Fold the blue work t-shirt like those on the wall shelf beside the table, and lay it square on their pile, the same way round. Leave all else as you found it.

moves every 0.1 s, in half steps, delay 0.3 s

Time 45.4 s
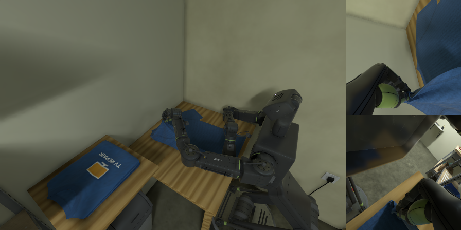C537 R581717415500600500479500402000t513539625i522546624m502549626r487547622l472549609e602690509 L481693491443580520473505404000t513458625i522448626m502450626r487452622l472451610e516663387

R510512514 L529540541
R508512513500502500500 L529542539
R510512514 L526544538
R511512512500502500500 L524542535
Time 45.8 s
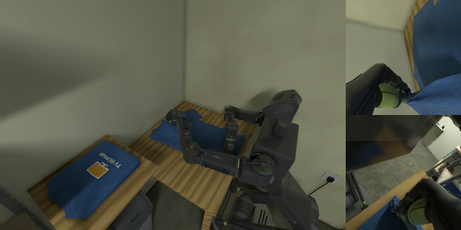C537 R583720419500600500478500402000t513539625i522546624m502549626r487547622l472549609e607693512 L487702501442579521472505404000t513458625i522448626m502450626r487452622l472451610e519667394

R509512511500504500500 L524538531
R508512509 L519534525
R506510506503502499500 L518532523
R506510506502502501500 L517528520
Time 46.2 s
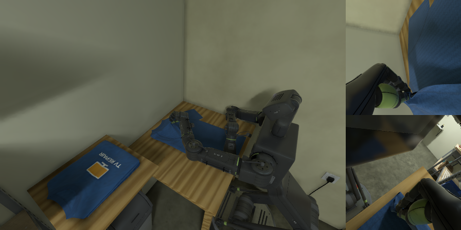C537 R585723423500600499477499403000t513539625i522546624m502549626r487547622l472549609e611694515 L493712510442579521472505404000t513458625i522448626m502450626r487452622l472451610e523672402

R506508506500502500500 L513526517
R504508506500502500500 L512524516
R504508506500502500500 L512522514
R505506504500502500500 L511522512
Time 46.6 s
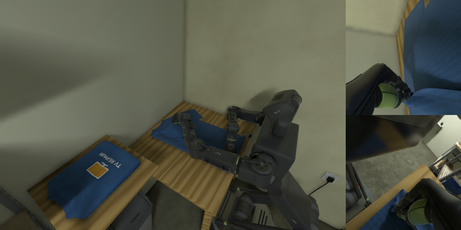C537 R586726425500600500475500403000t513539625i522546624m502549626r487547622l472549609e615696516 L497719515442579521471505404000t513458625i522448626m502450626r487452622l472451610e527676408

R503504503500502500500 L509518511
R503504503500502500500 L508516509
R504506501 L506514506500498500500
L504508501
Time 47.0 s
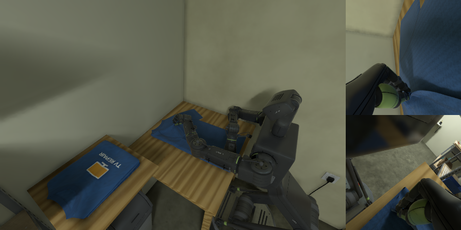C537 R587728426500600500473500404000t513539625i522546624m502549626r487547622l472549609e617697518 L499725519442579521471505404000t513458625i522448626m502450626r487452622l472451610e531679412

L503500499
R501498498
hold
hold
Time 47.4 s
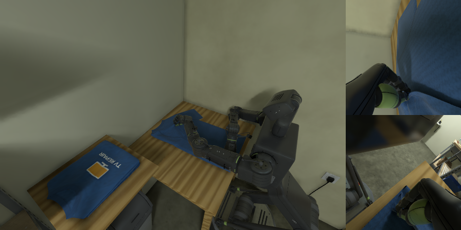C537 R588729427500600500472500404000t513539625i522546624m502549626r487547622l472549609e619697518 L500728521442579521472505404000t513458625i522448626m502450626r487452622l472451610e533680415

hold
L501496496
R499498496
L499496496
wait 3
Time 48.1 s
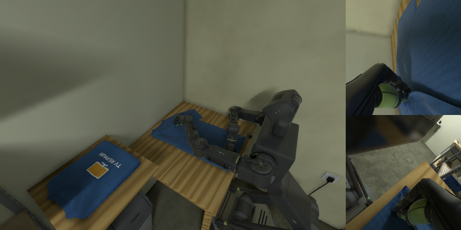C537 R587729427500600500473500404000t513539625i522546624m502549626r487547622l472549609e619697518 L500728521442579521472505404000t513458625i522448626m502450626r487452622l472451610e533680414

R501500498t505529486i497488494m503492495r500502500l500501500 L503498499t505472487i498515493m502508496r500499500l500499500
Rt504513494i499503500m502502498r500510501l499507501 L503500499t503489494i499503497m501498498r500493500l499493500
R502502501t502494499i499515501m502514499r500514500l499516501 L503500499t502509499i499490500m502488499r499483500l499483500
Rt502486500i499519501m501513500r500515500l500518500 L503500499t501516500i499486501m501487500r500485500l500481500
R502500501t501482501i499517500m501513499l501514499 L504498501t501519501i498484500m502486500r501491499l501487500
Rt500489501i499510500m500509500r500508500l501506499 Lt500512500i499491499r501493500l501494499
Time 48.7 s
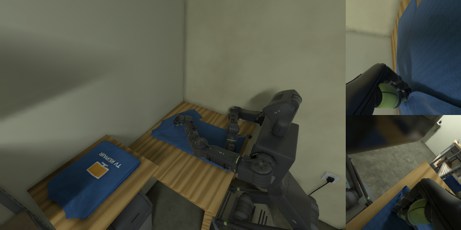C537 R587729427500600500473500404000t513540624i522548625m503551626r487549622l472551610e619697518 L500728521442579521472505404000t514457625i523448626m502449626r487451622l472449610e533680414

R503498499i500503500m500505500l501503499 Lt500504500i499497499m501496500
R504498499 L501498498i500501500
Rt500501500 L501496498
R501496498 L503494499t500499500
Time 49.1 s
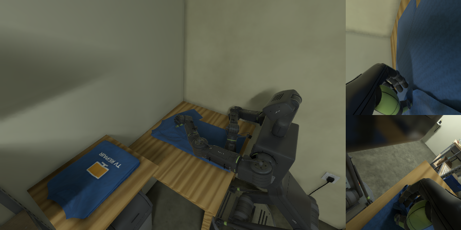C537 R587729427500600500473500404026t515526624i521568625m504566625r487565622l472569609e620697518 L501729521442579521472505404026t515474624i521432626m504434625r488436621l472431609e533681415

R501490498m500499500 L501488498
R501482498 L501482496
R498470499 L502470494e492482498
R494460500 L504460493e489474494
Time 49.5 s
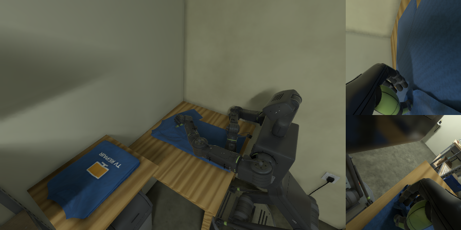C537 R588729428500600500473500404027t515526624i521568626m504568625r487567622l473570609e620697519 L501728521442579521472505404026t515474624i521433626m504433625r488432622l472430609e534680415

R487450500 L504448487
R480444502 L504444480
R475446505 L505444477
R475454507 L506454475
